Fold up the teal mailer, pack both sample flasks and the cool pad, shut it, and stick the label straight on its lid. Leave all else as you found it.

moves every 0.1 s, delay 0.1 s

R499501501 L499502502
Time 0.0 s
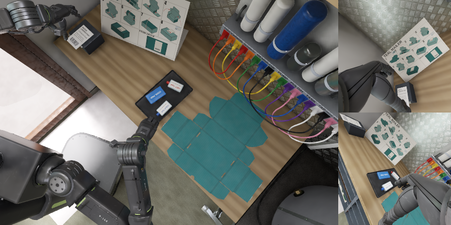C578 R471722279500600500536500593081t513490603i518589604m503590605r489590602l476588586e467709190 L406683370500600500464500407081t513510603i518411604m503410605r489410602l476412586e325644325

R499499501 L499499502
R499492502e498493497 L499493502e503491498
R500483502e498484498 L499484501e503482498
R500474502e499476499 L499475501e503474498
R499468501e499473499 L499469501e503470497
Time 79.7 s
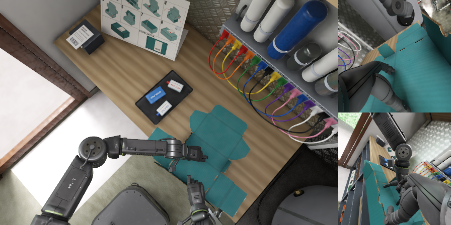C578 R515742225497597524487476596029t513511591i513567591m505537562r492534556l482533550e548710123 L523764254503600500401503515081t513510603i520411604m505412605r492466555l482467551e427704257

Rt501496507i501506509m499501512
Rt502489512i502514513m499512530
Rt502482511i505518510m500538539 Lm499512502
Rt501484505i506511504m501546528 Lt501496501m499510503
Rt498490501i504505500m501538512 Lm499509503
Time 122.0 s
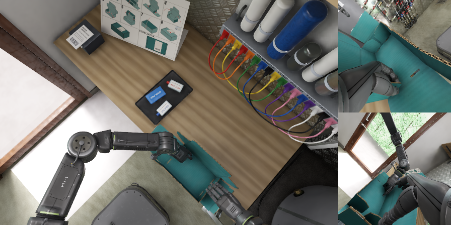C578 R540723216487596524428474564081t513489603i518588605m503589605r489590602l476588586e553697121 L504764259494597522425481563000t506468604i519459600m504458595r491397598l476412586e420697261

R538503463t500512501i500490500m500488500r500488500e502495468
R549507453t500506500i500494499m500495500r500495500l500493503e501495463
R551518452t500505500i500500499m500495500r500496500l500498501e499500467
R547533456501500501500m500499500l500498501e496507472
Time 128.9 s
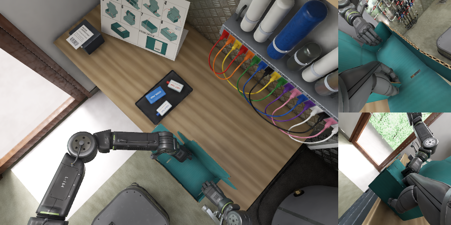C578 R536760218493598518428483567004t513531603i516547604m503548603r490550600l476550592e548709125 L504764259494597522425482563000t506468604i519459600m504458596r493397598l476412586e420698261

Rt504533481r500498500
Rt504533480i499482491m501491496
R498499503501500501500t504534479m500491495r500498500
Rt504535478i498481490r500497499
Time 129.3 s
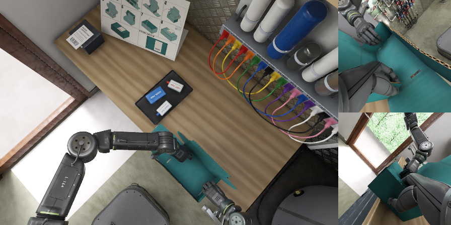C578 R536760218490597522428477566004t514531603i518547604m504548604r490549601l477549592e547710124 L504764259494597522425482563000t506468604i519459600m504458596r493397598l476412586e420698261

hold
Rt504536477i500480490m501490495r500497499
R498502504
R498508504
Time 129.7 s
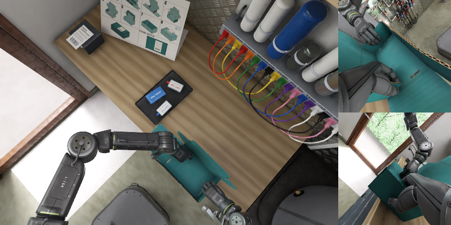C578 R536760218489597522428477566003t514531603i518547604m504548604r490548601l476549592e547711124 L504764259494597522425482563000t506468604i519459600m504458596r493397598l476412586e420698261

R498512504
R498515504500501499500
R498517504498501498500t506537475m500491495
R498518504496501497500e499500507
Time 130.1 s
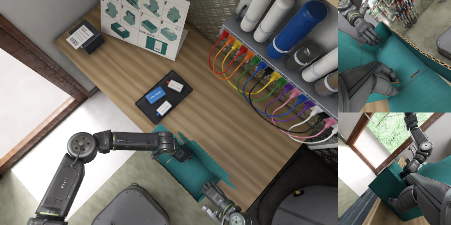C578 R536760218490597523428477566003t513532603i517547604m504548604r490548601l476549592e547711124 L504764259494597522425481563000t505468604i519459600m504458596r493397598l476412586e420698261

R498519505495501497500
R497519505495501497500
R497519505496501497500
hold
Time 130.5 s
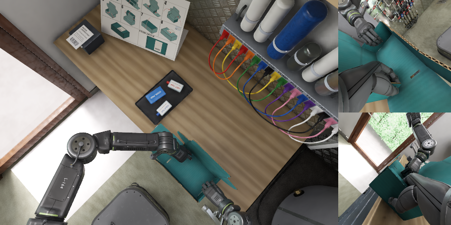C578 R536761218494598520428482567003t514533602i517548604m505548603r490549601l476550592e548709126 L504764259494597522425481563000t505468604i519459600m504458597r492397597l476412586e420698261

R501502503500500500500 L501503503500500500500
R502502503500500501500
hold
L500502501500501502500t503465480r490501499
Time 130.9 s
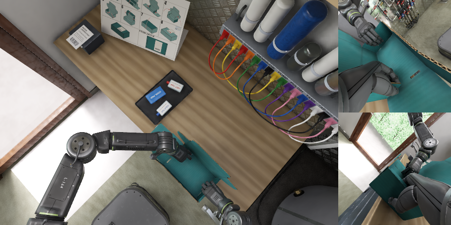C578 R536761219495598519427484567003t514533602i517548605m505548603r490549601l477549592e548709126 L504764259495598522424483562000t504468604i519459600m504457597r495398598l476412586e419698261

Lt503465479r487497497
L500502499t502464479r486496496
Lr490499498
Lt501464479r501502501
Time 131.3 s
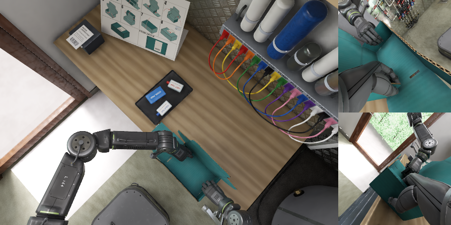C578 R536760219494598518427483567003t514533602i517548605m505548603r490549601l477549592e548709126 L504764260495597522424482562000t504468604i519459600m504457597r484396595l476412586e419698261

Lr506502503
R501504500 L500502498
R502504499500500500500 L501502496500500500500
R504504496500499500500 L502502493500499500500
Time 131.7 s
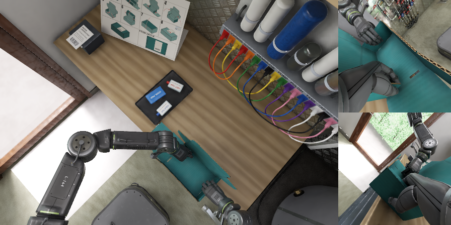C578 R536760219494598519427483567003t514533602i517548605m505548603r490549601l477549592e548709125 L504764260494597522424481562000t504468604i519459600m504457597r485397597l476412586e420698261

R506504494 L503502489t504465481r505502501
R507504492500499500500t505534476i500478488r501496499 L503502487500499501500r507503500
R507504492500499500500 L503502487500499501500r508504500
L502505490t503465480r507505500
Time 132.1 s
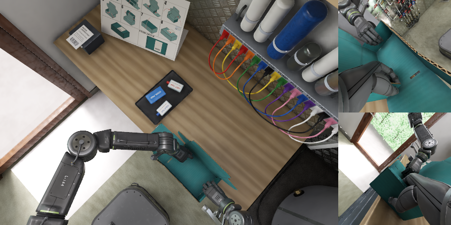C578 R537760218494598518426483565003t514534602i517549605m505549604r490549601l477549592e548709125 L505764258495597522423482561000t505468604i519459600m504457597r488398597l476412586e420698261

L501509493r503504502
R502503498 L500511496r499503503
Lt507466482r494500502
Lr490501502
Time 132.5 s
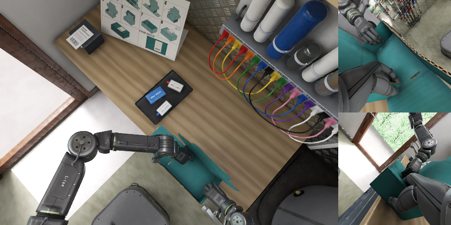C578 R538760217494598519425483565003t514534602i516549605m505549604r490549602l476550592e548709124 L505764256495597522422483560000t505468604i519459600m504458597r493399597l476412586e420698261

Lt508466482r487501502
Rt505534477i500478488m499489495r500495498 Lr487502501
Lt509467482r493503501
Rt505532481i500480490m500490496 Lt510467482r502503501
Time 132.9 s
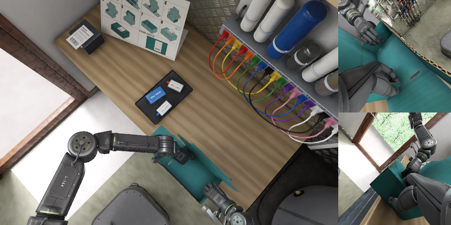C578 R538760217494598519425483565003t514534602i517549605m505549604r490549602l476550592e548709124 L505764256495597522422482560000t505468604i519459600m504458597r481398598l476412586e420698261

Rt502515493i499490496m500495498r500498499l501498500
Rt500499500i499500500m501500500r501500500l500501500 Lt513467483r513501500
Ri500501500m500501500r500501500 Lt515468483r513502500
Rt500498500i500501500m501501500r500502500l500502500 Lt516468483r513503500
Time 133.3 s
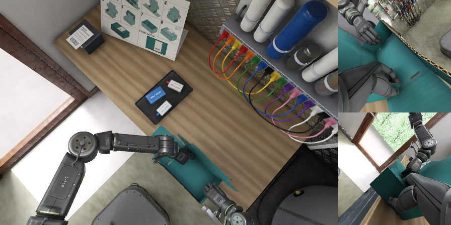C578 R538761217494598519426483565006t514533602i516551605m504551604r490551602l476551593e548709124 L505764256495597523422482560000t505468604i519460600m504458597r484397597l476412586e420698261

Rt500498500i500501500m500501500r500502500l500502500 Lt518468483r512506501
R501502499t500496500i500503500m500503500r500504500l500503500 Lt518468483r509507503
Rt500490502i501508500m500509500r500507500l501511499 Lr506507504
Rt499490502i501508500m499510500
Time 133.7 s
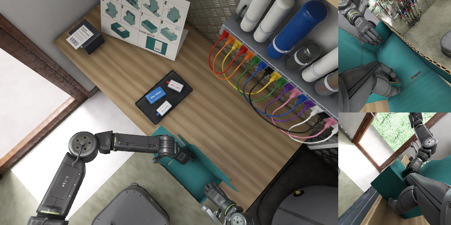C578 R539761216494598518426483565010t514530602i516554605m505553605r490553602l476554593e548709124 L506764256495597523422482560000t509468605i519459600m504458597r493398596l476412586e420698261

Rt499492502i501504500m499505501r500504500
Rm499500501l500501499 Lt514468483r487501501
Rr500501500 Lr487500501
Rt500499500 Lt515468483r487501501
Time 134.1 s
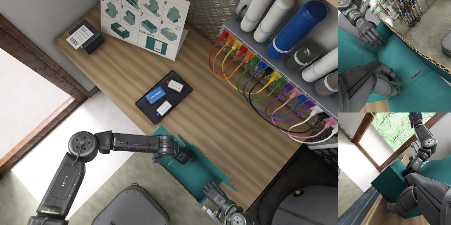C578 R539761216494598518426483565028t513520604i518560605m504561605r490559602l477563592e548709124 L506764256496597522422483560000t509468605i519459600m504458597r495398597l476412586e420698261

R500498500l500499500 Lt516468483r489503501
R499495500 Lt517468483r494504501
R498486502498502498500 L497510497t518468483r501504501
R497476506494505495500 Lt515468483r513500500
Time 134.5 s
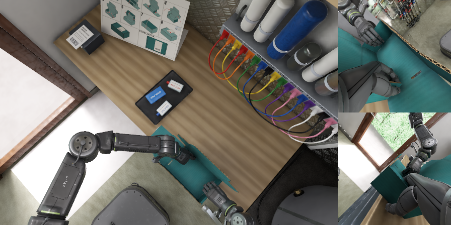C578 R539761216494598518426483565028t513519604i518560605m504560606r490560602l477562591e548709124 L506764256495597523422482560000t509468605i519459600m504458597r479399597l476412586e421698261

R496464507492506493500
R497455505492505493500e511468509 Lt516468483r513501501
R501457500491503495500e509471508 Lt517468483r513504502
R506466495490501498500e507475507 Lt518468483r510506503
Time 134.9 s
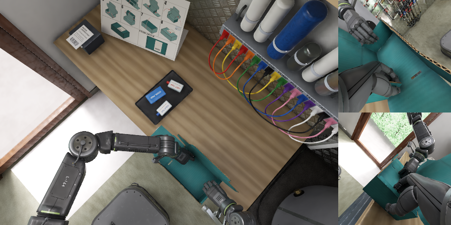C578 R538752218501599512428492569028t513519604i518560605m504560606r490560602l477562591e551703125 L506764256495597523422482560000t509468605i519459600m504458597r488396596l476412586e420698261

R509480492e504486504 Lt519468483r508508504
R510492491495500501500
R507499493
R504501495499500500500
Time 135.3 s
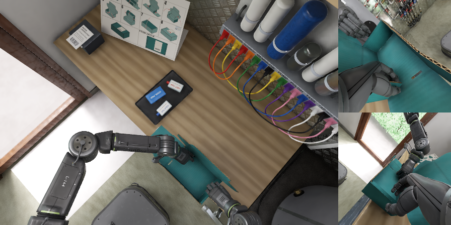C578 R540744216502600504429499570028t513519604i518560605m504560606r490560602l477562591e552697126 L506764256495597522422483560000t510469605i519459600m504458597r494396597l476412586e420698261

hold
hold
R500500500
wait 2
R500501500
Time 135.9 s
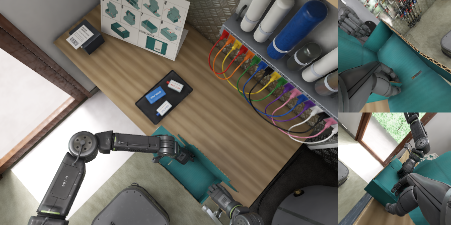C578 R541744215502600503429500570028t513519604i518560605m504560606r490560602l477562591e553697125 L506764256495597522422483560000t510469605i519459600m504458597r494396597l476412586e420698261

R500503499
R500506498
R500509498
R500510499
R500511500
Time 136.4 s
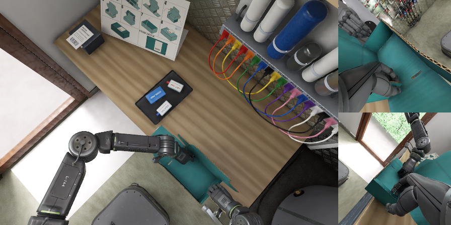C578 R541745214502600503429500570028t513519604i518560605m504560606r490560602l477562591e552697125 L506764256495597522422483560000t510469605i519459600m504458597r494396597l476412586e420698261

R500514500
R501518499
R501519499i500501501
hold
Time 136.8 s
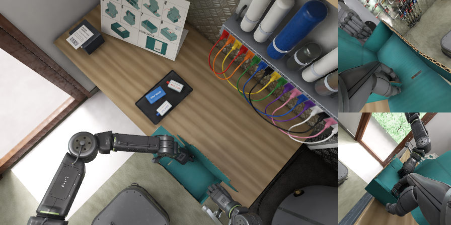C578 R541746215502600504429498570026t513519604i518558604m504558604r490560602l477562591e552698125 L506764256496597522422483560000t510468605i519459600m504458597r495396597l476412586e420698261

Rm500503502
Ri500504502m500504503
Rm500505503
Ri500505502m499506504
hold
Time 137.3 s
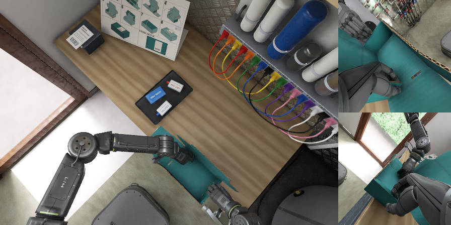C578 R541747215501600505429497570025t513519604i517557604m503557603r490560602l477562591e552699125 L506764256496597522422483560000t510468605i519459600m504458597r495397597l476412586e421698261

Ri501506502m499507504
hold
R502512498i501507503m500508505
R502506498
R502499499i501507503m500508505
R501493499i501507501m499508504
R500487500
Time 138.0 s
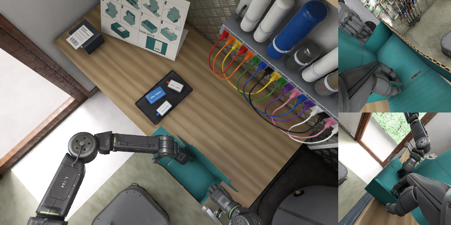C578 R541746214501600505429498570028t513519604i518560607m504559605r490560602l477562591e552698125 L506764256496597522422483560000t510469605i519459600m504458597r495397597l476412586e420698261

R500481500i500499499
R500481500i499496499m500498499
Ri499495499m501494497
hold
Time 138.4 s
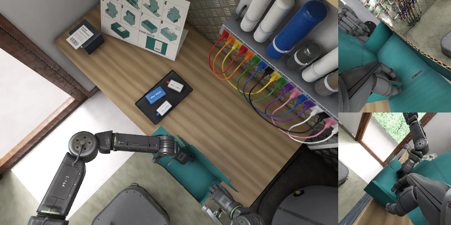C578 R541742214502600503429499570032t513519604i518563606m503565608r490560602l477562591e553696125 L506764256495597522422483560000t511469605i519459600m504459597r496397597l476412586e420698261

hold
R499499500
hold
hold
R500500500t500498501i500502500
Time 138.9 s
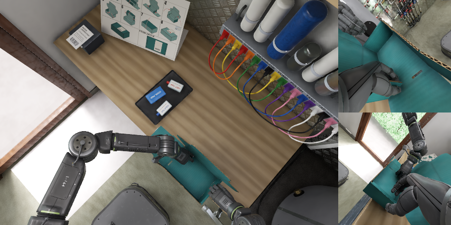C578 R541740214502600503429500570028t513519604i517560606m504560606r490560602l477562591e553696125 L506764256495597522422483560000t511469605i519459600m504459597r496397597l476412586e420698261

Rt500491502i501511502m500506501r500494498l500498500
Rt500481501i502521501m501516501r501479484l503485495
Rt500476499i502522499m501524500r502473466l505472480
Rt500479497i502518497m502523499r502483461l504475466
Rr501495472l501488467
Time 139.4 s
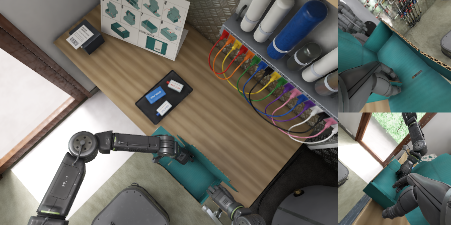C578 R541740214502600503429500570064t512501606i519580607m504576607r491538584l481544584e553696125 L506764256495597522422483560000t511469605i519459600m504459597r496397597l476412586e420698261

Rl500499480
Ri500502499r500501497l500500494
Rt500501500i500499500m500499499r500501498l501501497 Lt511470485i497510494m501507495r495500500
R496500504500505500500t500506501i500494500m500493499 L497508497t505486495i499505497m500503498r498500500
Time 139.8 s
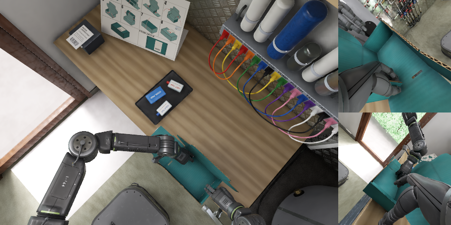C578 R541740214502600503429500570081t512489603i520587605m506590606r492533557l482532552e553696125 L506764256495597522422483560000t511469605i519459600m504459597r496397597l476412586e420698261

R492500509500513500500t500512501i500490500m500488500r500500499 L497505497t501500500i499500500m501500500r501500500
R488500514501520501500t500515501m500487500e501495501 L498501498t501501500i500499500m501499500
R486500517502524501500t500513500i500491499m500487500e501495501 L498499498t501502500i500499500m500498500
R484500517502525501500t500512500i500490500m500488500e500497503 L498497498t501503500i500498500m500498500r502501500
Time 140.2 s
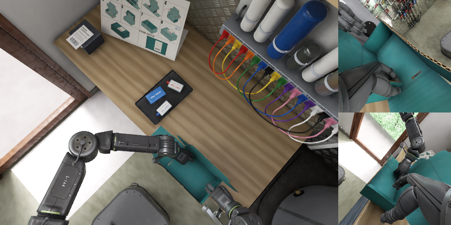C578 R540740216503600502436500577064t513501605i520576606m506578605r492534555l482533550e553695125 L506764256495597522422483560000t510469605i519457601m504458597r494396597l476412586e420698261

R483499517502526501500t500506500i500490500m500495500e499500505 L498495498t501507500i500495501m500494502r500513505l501508504
R482499517502526501500t500506500i500495500m500495500e499499507 L498493499t502514499i501484503m500485505r496558495l504538503
R483499517502526501500t500507500i500498500 L499490499t502516500i501479504m501478507r496569467l506554483
R483501518503525501500t500499500i500499500m500499500 L499483499t501517500i500477503m501476505r498551452l504542469
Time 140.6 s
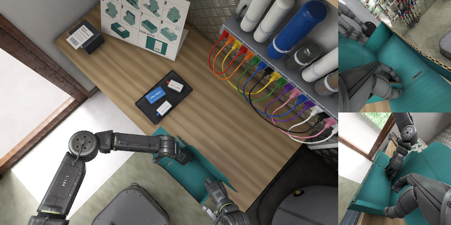C578 R535740223503600503463498593041t513513605i520565605m506567605r492534555l482533550e553694127 L505763256494597522423481561021t512480605i521446603m504446601r492437600l479439592e420697261

R483503518503525500500t500504500i500497500m500498500 L499474498t500517500i499478502m501477503r501515467l502517468
R483513517503525500500t500499500i500499500 L496464495t500517500i499480501m501479501r500500489l501503483
R484524516502524501500 L492457492t500517499i500485499m501484500r500499499l501500492e492480506
R488540512502518501500i500501500 L481461490497496497500t500512498i500491498r500499499l500498495e475481508
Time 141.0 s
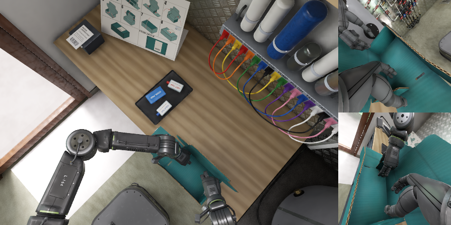C578 R531742228503600505485496599037t513515605i520564605m506565605r492534555l482533550e552696130 L505757255494597522423481561066t512498605i520420606m505420606r492468558l482468557e419694262

R492554507 L468473488494490493500l500499496
R496556503501505500500 L455486488491485489500l500499497
R498549500 L448492487489483487500m500499500r500499499
R498538499 L445495487488482486500l500500499
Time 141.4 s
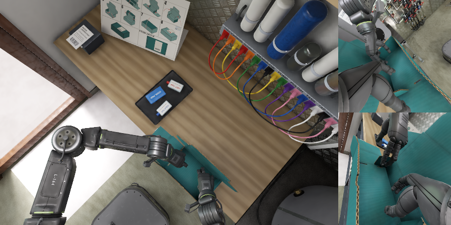C578 R528755231503600506501494600038t512514605i520564605m506564605r492534555l482533550e548704134 L498747252498598518417488555081t512510603i520414605m506411605r492467557l482467551e408690265

R499528498 L444496486488481486500
R499518499 L445497486488481486500r500500499
R500514498 L445497486488481486500
L447499487488481486500
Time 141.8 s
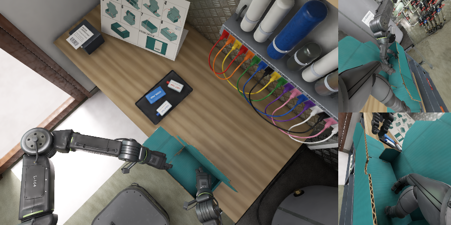C578 R527763231503600506501494600038t511514604i520564605m506564605r492534555l482533550e546708134 L481745248511599507408507538081t512510603i520414605m506410605r492466556l482467551e384689262

L448502488488482486500
Rt503500501 L458514490490485488500
L472529494493490492500
Rt504501502 L487543499496494496500
